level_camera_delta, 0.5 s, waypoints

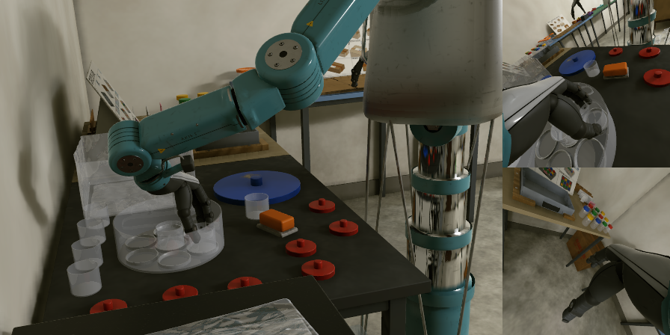R 362 320 1789, 0 100 0, -83 0 56, 96, tips 15 -12 123, 21 106 124, 4 106 125. L -120 416 951, 27 96 -6, -20 0 -98, 43, tips 15 -16 124, 24 -75 125, 6 -75 125. Base. Camera 1262, -2 31 95, 100 6 0

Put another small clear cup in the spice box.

L500500500500500500503t500501500i500498500m500498500
